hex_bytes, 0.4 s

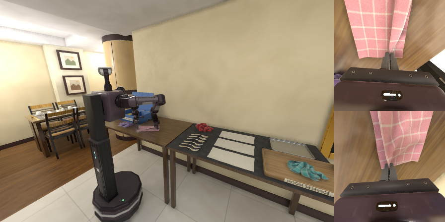R -133 628 1481, 14 93 34, -4 -34 94, 2. L -390 627 1493, 4 100 0, 4 -1 -100, 3. Base. Camera 656, -1 26 96, 100 3 0

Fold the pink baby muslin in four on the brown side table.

7EF7E785E800800800FFF7FB7FD877800800800F36800800800
